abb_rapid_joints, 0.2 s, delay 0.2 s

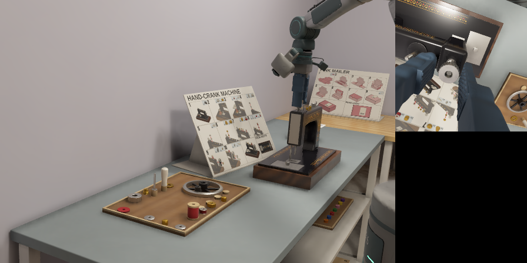R joints 57 25 92 0 63 -35, 333 -472 261, 0 0 -100, 37 93 0, 35. Torso joints 167. Base. Camera 498 1157 521, 10 -97 -23, -99 -11 5
MoveAbsJ [57.3,24.7,92.2,0.0,62.9,-35.4], vmax, fine, tool0;
g_MoveTo 34.8;
Set_torso [167.1];
Set_base [0.0,0.0,0.0];

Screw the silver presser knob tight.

MoveAbsJ [58.7,23.9,93.5,0.1,62.4,-92.8], vmax, fine, tool0;
